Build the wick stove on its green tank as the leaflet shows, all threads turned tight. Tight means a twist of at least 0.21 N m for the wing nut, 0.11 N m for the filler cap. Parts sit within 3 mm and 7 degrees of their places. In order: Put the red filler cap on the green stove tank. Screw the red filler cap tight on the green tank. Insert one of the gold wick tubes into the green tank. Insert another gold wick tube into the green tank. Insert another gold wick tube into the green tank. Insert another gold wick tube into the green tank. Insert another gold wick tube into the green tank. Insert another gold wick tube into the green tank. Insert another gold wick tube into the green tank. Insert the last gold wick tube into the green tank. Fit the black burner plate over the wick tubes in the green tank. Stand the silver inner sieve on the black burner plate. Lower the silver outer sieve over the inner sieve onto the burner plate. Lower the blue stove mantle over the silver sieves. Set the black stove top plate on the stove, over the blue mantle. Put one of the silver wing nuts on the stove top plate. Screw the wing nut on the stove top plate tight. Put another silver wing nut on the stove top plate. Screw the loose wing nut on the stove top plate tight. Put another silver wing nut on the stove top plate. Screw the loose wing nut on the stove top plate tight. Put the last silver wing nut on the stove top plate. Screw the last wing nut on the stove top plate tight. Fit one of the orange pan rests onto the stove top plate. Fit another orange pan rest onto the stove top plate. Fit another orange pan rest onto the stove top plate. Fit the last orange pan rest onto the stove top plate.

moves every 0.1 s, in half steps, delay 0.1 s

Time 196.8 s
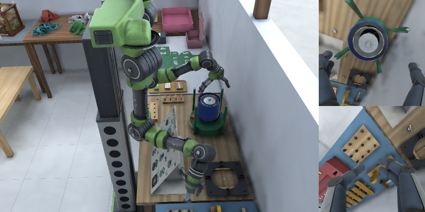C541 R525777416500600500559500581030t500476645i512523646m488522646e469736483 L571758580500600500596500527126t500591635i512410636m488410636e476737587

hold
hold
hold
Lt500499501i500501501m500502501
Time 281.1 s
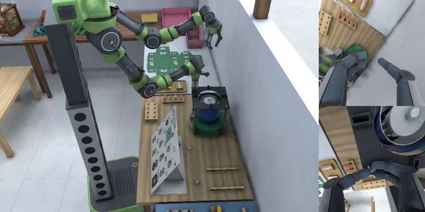C541 R546773606500600500483500401003t500489627i512509631m488511631e471718539 L577721648500600499588500548026t500523645i512479647m488479646e480696630

R497502497500552500500
R497502497498528499500
hold
Rt500511495m500484489
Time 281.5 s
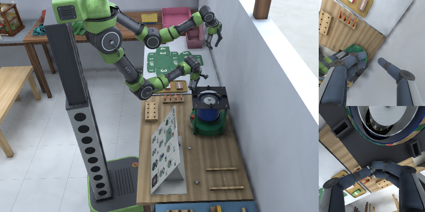C541 R545773606500600501452501412004t500489627i512508631m488512631e467720538 L577721648500600499588500548026t500523645i512479647m488479646e480696630

hold
hold
R497502497498486499500t500506498i500494496m500491495
R497502497498474499500t500500499i500501500m500499500
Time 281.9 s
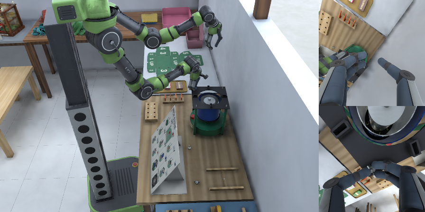C541 R545773606501600501453501412004t500489627i512508631m488512631e467720538 L577721648500600499588500548026t500523645i512479647m488479646e480696630

R497502497500474500500t500498500i500502500m500501500
R497502497499486502500t500497500i500503500m500503500
Rt500496500i500505500m500505499
R497500497t500490502i500511500m500509500
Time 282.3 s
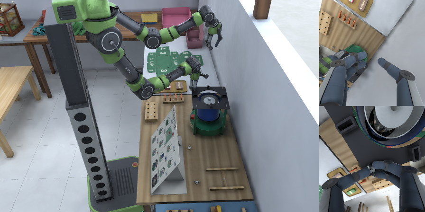C541 R545773606501600501463501407007t500488626i512510631m488513632e468719538 L577721648500600499588500548026t500523645i512479647m488479646e480696630

R496490499t500485503i500512500m500509500
R496476499t500485503m500507500
R498468499t500494502
R499470497t500501501
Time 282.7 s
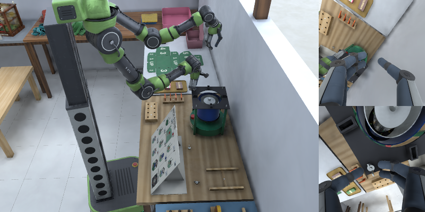C541 R545771606500600500463500407033t500472629i512522631m488523631e468719538 L577721648500600499588500548026t500523645i512479647m488479646e480696630

R499480497
hold
hold
hold
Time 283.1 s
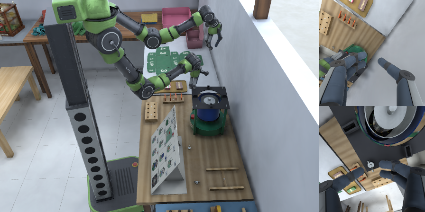C541 R545768606500600500463500407030t500476630i512523631m488523631e468719538 L577721648500600499588500548026t500523645i512479647m488479646e480696630

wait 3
Lt500502501i500497501m500497501
Lt500515504i500484503m500484504
Lt500530504i500468503m500466504
Lt500541501i500454500m500459501
Lt500537497m500461496
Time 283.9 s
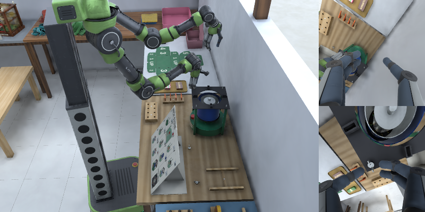C541 R545768606500600500463500407030t500476630i512523631m488523631e468719538 L577721648500600499588500548081t500549650i512451651m488451651e480696630

Lt500524496i500475496
Lt500514497
Lt500506498
Li500498499
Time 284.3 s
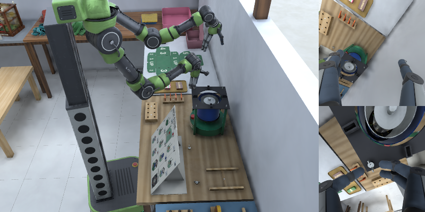C541 R545768606500600500463500407030t500476630i512523631m488523631e468719538 L577721648500600499588500548126t500574646i512427647m488427647e480696630

R497492490 L489500494t500492499i500507499m500509500
R495484473 L474500488500502500500t500488500i500511499m500512500
R489478443 L451512476501506498500t500488500i500511500m500512500
R484480409 L428528463501512498500t500489500i500511500m500511500
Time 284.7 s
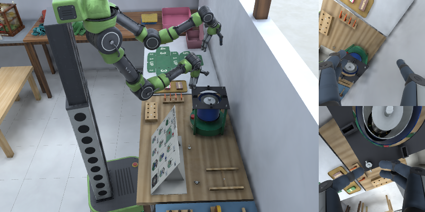C541 R545767603500600500463500407030t500476630i512523631m488523631e468720538 L575722647500600499588500547112t500566646i512435647m488437647e479697630

R481486384 L411548452503514499500t500489500i500511500m500511500
R479494371 L402562447503516499500t500489500i500511500m500511500
R479500366 L403570445501516498500t500489500i500511500m500511500
R481504367 L406576444500518500500t500489498i500511498m500511496
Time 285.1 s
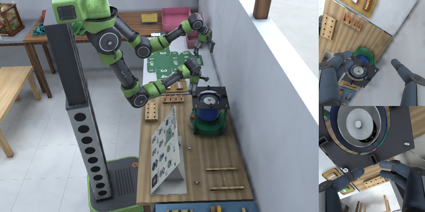C541 R542765584501600501463501407030t500476630i512523631m488523631e461724529 L560730639502600501592498539087t500553646i512448647m488449647e466709626

R481508367497500501500 L409578445500518500500t500489493i500511494m500512492
R482510370 L412580444500518500500t500488488i500512488m500513486
R480514369 L414582443500518500500t500488486i500512486m500512487
R480516369 L416584439500520500500t500489489i500511489m500510491
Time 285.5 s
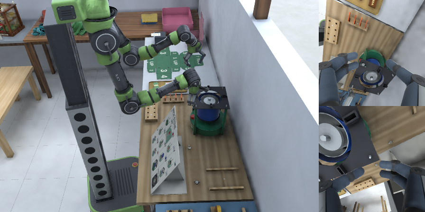C541 R539767557500600500463500407030t500476630i512523631m488523631e450727519 L542746628502600501596498528053t500536635i512465636m488467634e443722622

R482522370 L418586438500520500500t500489494i500511494m500510496
R484526370 L421588437500520500500t500499499i500500499m500500499
R487530378 L427588437498520499500t500493497i500505498m500505498
R489532391 L430590436498520499500t500499500i500501500m500501500
